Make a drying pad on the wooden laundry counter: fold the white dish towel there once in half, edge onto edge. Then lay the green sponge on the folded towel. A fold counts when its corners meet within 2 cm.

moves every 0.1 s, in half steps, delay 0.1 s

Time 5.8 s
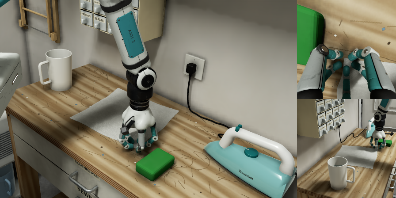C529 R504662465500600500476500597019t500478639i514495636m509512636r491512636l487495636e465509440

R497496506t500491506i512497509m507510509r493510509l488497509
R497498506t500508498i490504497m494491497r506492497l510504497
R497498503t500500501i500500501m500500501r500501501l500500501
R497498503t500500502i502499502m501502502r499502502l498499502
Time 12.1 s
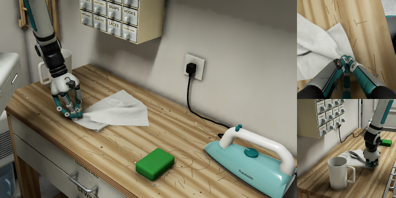C529 R448658502539590480415544529009t500494649i506503650m507513645r492514645l495503649e416509473

Rt500535468i450511450r521467465
R500488500t500532472i453511455m480468468r519468468l547509455
R501468501t500519485i472505478m487477483r513477483l529504478
R503458503t500503495i496498495m496489497r504489497l506498493
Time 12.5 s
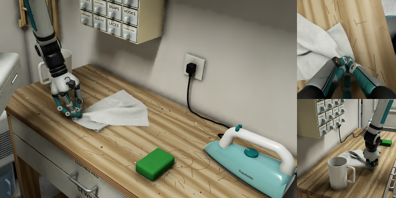C529 R448658502539590480415544529006t500495647i505503649m506512644r494513644l496503649e416508473

R507466505501500501500t500492499i508494497m502499502r498499502l490493498
R510476508504502504500t500497499i504496498m500498502r500497502l495495498
R517482509505506509500t500497499i506497498m502501501r499500501l493497499
R524484511509508513500t500500499i503498500m501499500l497498500
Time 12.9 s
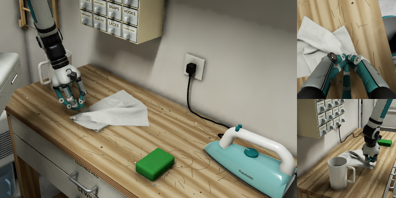C529 R449651504538591481414542530011t500487647i510498647m507511647r492512647l491498647e416503469

R529484511512508516500t500497499i505498500m502502499r498502499l494498500
R533484510515510519500t500499500i502499500m501501499r499501499l497499500
R538486512516514523500t500496500i505498500m503504500r497504500l495498500
R540488515519514526500t500498500i503499500m502502500r498502500l498499500
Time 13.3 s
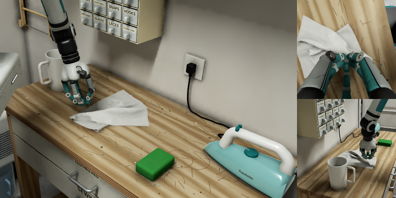C529 R455648507526596487413529539014t500485646i514496647m509512646r491512646l486495646e423500464

R543488518520514528500t500495500i505498500m503504500r497504500l495498500
R546490518520514528500t500498500i502499500m501502500r499502500l498499500
R547492519520514528500t500495500i505499500m503504500r497504500l495499500
R546494521520514525500t500498500i503499500m502502500r498502500l497499500
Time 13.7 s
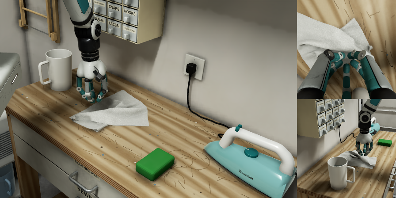C529 R464646511505600499414505551022t500481647i518494646m511515646r489515646l482494646e434499459

R544494522519514524500t500495500i505498500m503504500r497504500l495498500
R543496523519514524500t500498500i502499500m502502500r499502500l498499500
R544498528517512522500t500495500i505499500m503504500r497504500l495499500
R547502533516510521500t500494500i506498500m504506500r496506500l494498500
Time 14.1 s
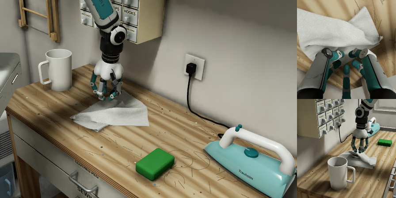C529 R474645517487598514421482559031t500476646i522492646m514519646r486519646l478492646e444503456

R553506544516510521500
R557514551516512521500
R561520555516512521500
R558522552515510519500
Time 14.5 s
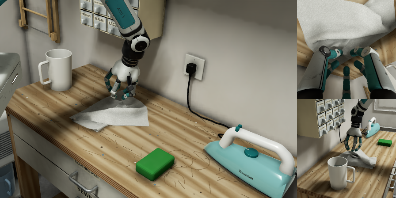C529 R485647527474593527431463562043t500471646i528491646m517524646r483524646l472491646e454514457

R550522546512510516500
R536520537509508510500
R520520522
R509518510503502500500
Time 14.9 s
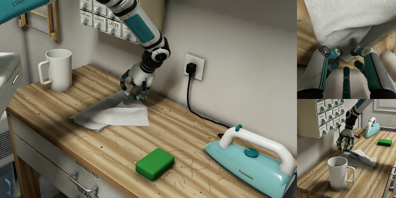C529 R497652537465586536440450562044t500470646i528491646m518524646r482525646l472491646e463531459

R503518503
R501518501
R500520500500500500500
R500516503
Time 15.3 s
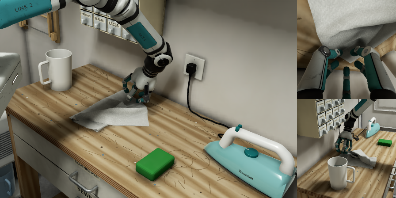C529 R498656539465586537441449562044t500470646i528491646m518524646r482525646l472491646e464537460

R501506510
R505498520
R504500529
R507498531
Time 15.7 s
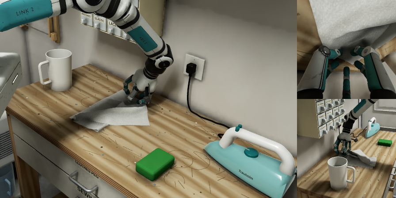C529 R499658542465586537441449562043t500471646i528491646m518524646r482525646l472491646e464542461

R504498526t500498501
R503494516
R500486506t500497501
R502472493t500494500i504499500m502503500r498502500l496499500
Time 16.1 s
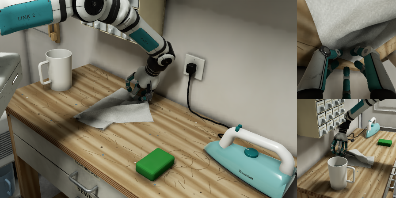C529 R501658548465586537441449563044t500471646i528491646m518524646r482525646l472491646e463548463

R504456478499500499500t500493500i507498500m504505500r496505500l493498500
R508452461496498496500t500491500i510497500m506508500r494508500l490497500
R510464445492498491500t500490500i511497500m506509500r493509500l489497500
R515478430488496487500t500490500i511497500m507509500r493509500l489497500
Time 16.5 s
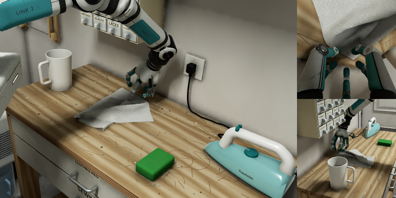C529 R502651544466587536440451563056t500463647i534489646m521529646r479529646l466489646e463539461

R520486415483496481500
R523490406477496478500
R520492409476494476500
R520498417477494478500
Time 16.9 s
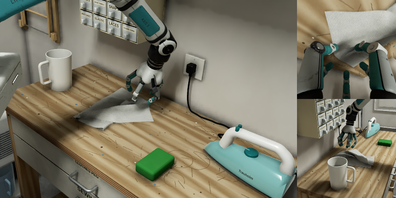C529 R506648526477594524433467566077t500453647i544486647m527537646r473537646l456486646e462525456

R519506426479496476500
R517514433480496478500
R516522440478494479500
R512520454482496484500
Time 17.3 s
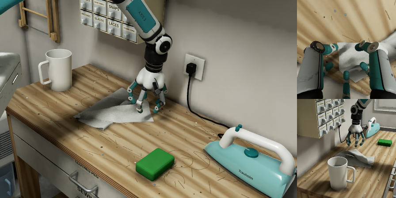C529 R511650510492599508427489567078t500453647i545486647m528538646r472538646l455486646e461518454

R504510478492498491500
hold
R497498497499500499500
hold
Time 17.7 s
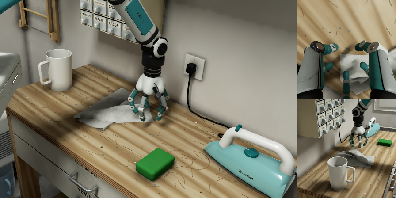C529 R513653504500600501425499566078t500453647i545486647m528538646r472538646l455486646e460517454

R499498499
R507506502500494500500
R526526508500482500500
R533536510500478500500
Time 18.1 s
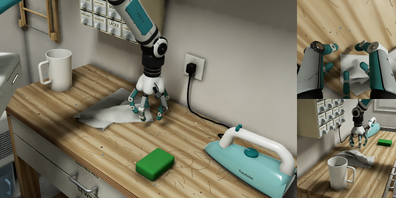C529 R514653504500600500424500565078t500453647i545486647m528538646r472538646l455486646e461518454

R521534505500484500500
R506524500
R499516499
R497508500
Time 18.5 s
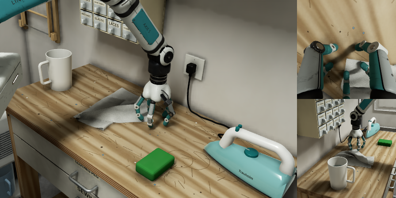C529 R519661505500600499417500556078t500453647i545486647m528538646r472538646l455486646e464527456

R499502499
hold
Rm499501501r500501501
hold
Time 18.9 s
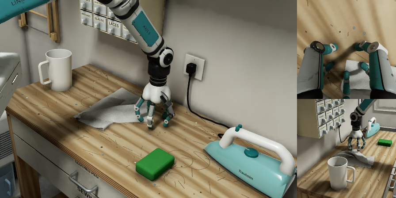C529 R519662506500600500417500556078t500453647i545486647m528538646r473538646l455486646e464528456

R496502498t500503500i497501500m498499501r501498501l503500500
R492502497t500503499i496501499m497497499r502497499l504501499
R487504498t500512497i484505496m490487496r509487496l515505496
R486504496t500502500i499500500m499499500r502499500l501500500
R487502495t500503501i499500501m499499501r502499501l501500501
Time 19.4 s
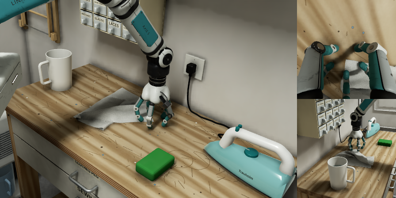C529 R518662506499600500417500556068t500458646i539488645m525534645r475533645l461487645e464528456

R487500495t500502501i500500502m500500502r501500502l500500502
R486502496t500509497i487504496m493490497r507491497l513504496
R486502496t500522491i468510486m482475487r519475487l532510486
R486502496t500532483i458514472m474465473r526465473l542514473
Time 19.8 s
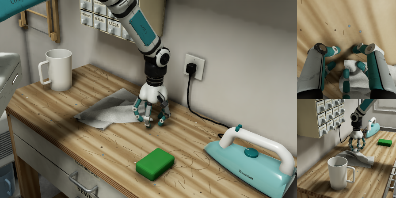C529 R516662506500600500417500556056t500463646i535489646m521529645r479529645l465489645e463527456

R486498496t500526486i467511477m479472477r521472477l533511478
R486496496t500484509i520494512m511516512r488516512l480494512
R489496497t500483511i521495515m511516514r489516514l480495515
R489496497t500489509i516497513m508511512r492512512l485497513
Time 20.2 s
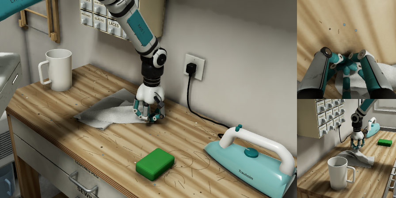C529 R513663505500600500417500556008t500484638i507496634m507508635r494508635l492496634e462525457

R487498498m502503504
R487500498t500503501i498501502m499499502r501499502l501501502
R487502498t500505500i496501500m499498501r502498501l502501501
R489504497t500505500i495501500m498497501r503497501l504502501
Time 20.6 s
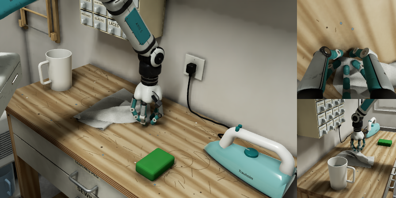C529 R511662505500600500417500556033t500473647i523493647m513518646r486519646l478492646e461524457

R489504497t500505500i495502500m498497500r503496500l504502500
R492504497t500505500
Rt500505500i495502500m497497500r503496500l504502500
Rt500505500i496501500
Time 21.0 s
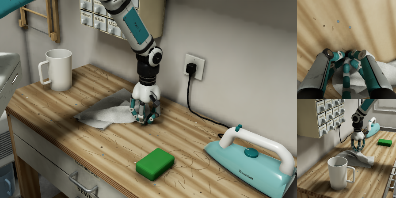C529 R510662506500600500417500556022t500479647i518494647m511514646r489514646l483494646e461523457

Rt500504498i494502497m497496498r503496498l505502498
R497504497t500516491i477507485m487482486r514482486l521507486
Rt500526482i466511471m479472472r521472471l533511472
Rt500528479i463512465m478471467r522469465l535512466
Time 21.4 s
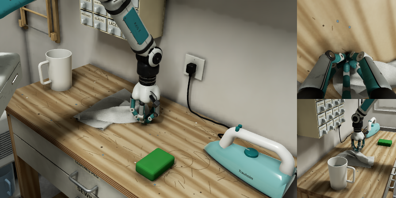C529 R510662506500600500417500556007t500487644i511497644m507509643r494509644l490496644e461524457

Ri465511466r520472467l531511469
Rm480473469
hold
hold
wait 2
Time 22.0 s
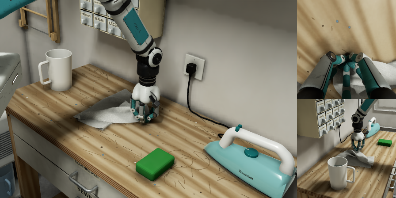C529 R510662505500600500417500556001t500490643i509497643m505506642r495506642l493497642e461524457

R494484500
R490470504
R481458509
R473458511
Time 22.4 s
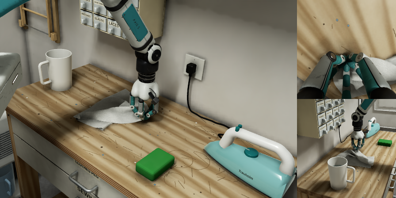C529 R508659506500600500417500556001t500490643i509497643m505506642r495506642l493497642e460521457

R478470509
hold
hold
hold
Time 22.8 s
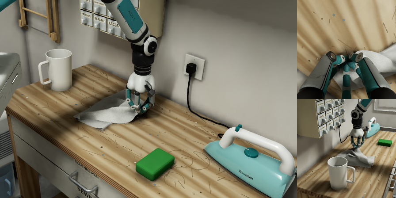C529 R505654508500600500417500556001t500490643i509497643m505506642r495506642l493497642e457517457

hold
R494488511513502491500
R490478525525504480500
R484472533528506477500
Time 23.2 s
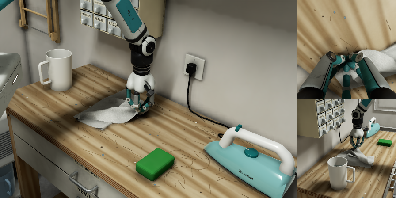C529 R505653510505600506418500557001t500490643i509497643m505506642r495506642l493497642e456515457

R481476536527508479500
R483482535521508481500
R484488530515508484500
R486488529512508486500
